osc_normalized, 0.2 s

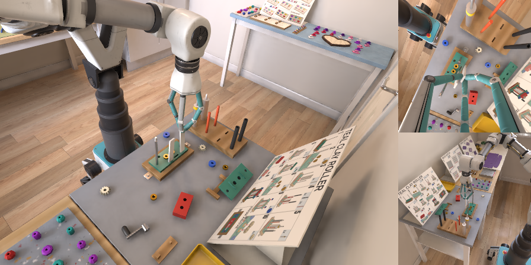R 502 -55 158, 1 0 -100, 100 1 1, 2, tips 0 -11 199, 5 3 199, -5 4 199. Base. Camera 835 -450 637, -41 60 -69, 76 64 10

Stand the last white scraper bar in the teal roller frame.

[-0.021, -0.034, -0.044, 0.000, 0.000, 0.000, 1.00, 0.000, 0.000, 0.000, 0.000, 0.000, 0.000, 0.000, 0.000, 0.000, 0.000, 0.000, 0.000]
